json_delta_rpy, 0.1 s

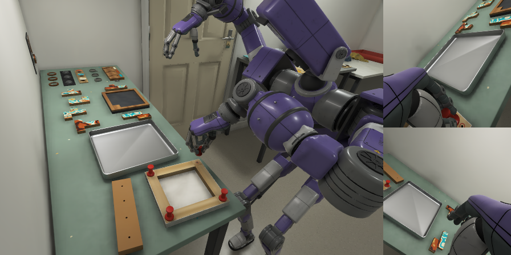R 372 -362 277, 0 0 -100, 100 0 0, 96, tips 15 -12 123, 21 106 124, 4 106 125, -13 107 122. L 463 -74 73, 1 -1 -100, -88 48 -2, 3, tips 15 -36 124, 24 -54 125, 7 -55 125, -10 -42 56. Base. Camera 794 345 481, -49 -69 -53, -85 52 10

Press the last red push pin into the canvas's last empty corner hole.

{"left": {"position": {"x": 0.3, "y": 0.3, "z": -3.7}, "rotation": {"roll": -0.8, "pitch": -0.7, "yaw": 0.0}, "grip": 0.00}}
